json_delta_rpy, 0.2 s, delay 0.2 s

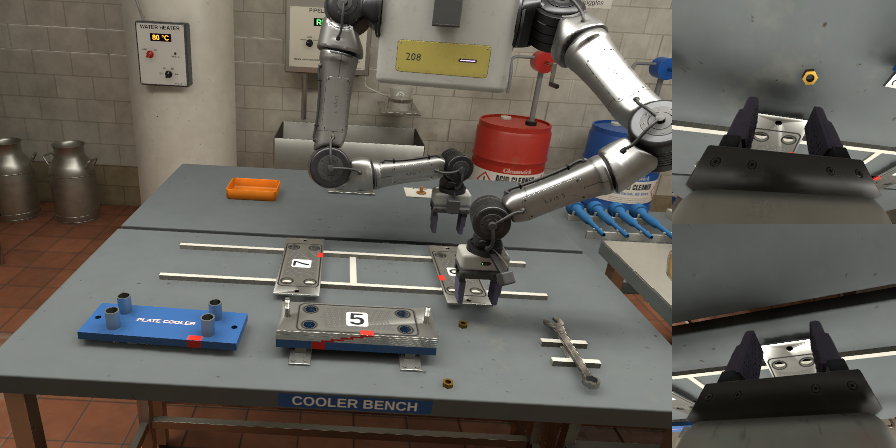R 28 64 57, 0 0 -100, -22 98 0, 59. L 373 141 56, 0 0 -100, 22 -97 0, 59. Base. Camera 1378 58 606, -90 -20 -39, -24 97 5

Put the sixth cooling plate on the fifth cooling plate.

{"right": {"position": {"x": 2.2, "y": 0.7, "z": -16.4}}, "left": {"position": {"x": -1.1, "y": 0.3, "z": -16.2}}}
